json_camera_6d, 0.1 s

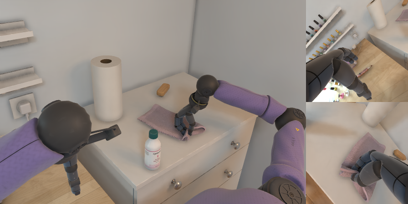R 126 107 1005, 20 92 34, -76 -8 65, 2, tips 18 31 105, 26 49 105, 7 49 105. L -175 138 541, -3 85 52, 64 42 -64, 83, tips 17 11 104, 26 -92 107, 7 -92 107. Camera 628, 4 -85 -52
{"right": {"position": [0.126, 0.107, 1.005], "rotation": [-0.623, 0.387, -0.680, -0.757, -0.080, 0.648], "gripper": 0.002, "thumb": [0.018, 0.031, 0.105], "index": [0.026, 0.049, 0.105], "middle": [0.007, 0.049, 0.105]}, "left": {"position": [-0.175, 0.138, 0.541], "rotation": [0.767, -0.315, 0.559, 0.641, 0.417, -0.645], "gripper": 0.083, "thumb": [0.017, 0.011, 0.104], "index": [0.026, -0.092, 0.107], "middle": [0.007, -0.092, 0.107]}}

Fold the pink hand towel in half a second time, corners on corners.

{"right": {"position": [0.124, 0.101, 1.003], "rotation": [-0.616, 0.388, -0.686, -0.761, -0.068, 0.645], "gripper": 0.000, "thumb": [0.018, 0.038, 0.103], "index": [0.026, 0.045, 0.104], "middle": [0.007, 0.048, 0.105]}, "left": {"position": [-0.175, 0.138, 0.541], "rotation": [0.767, -0.314, 0.559, 0.640, 0.417, -0.645], "gripper": 0.083, "thumb": [0.017, 0.011, 0.104], "index": [0.026, -0.092, 0.107], "middle": [0.007, -0.092, 0.107]}}
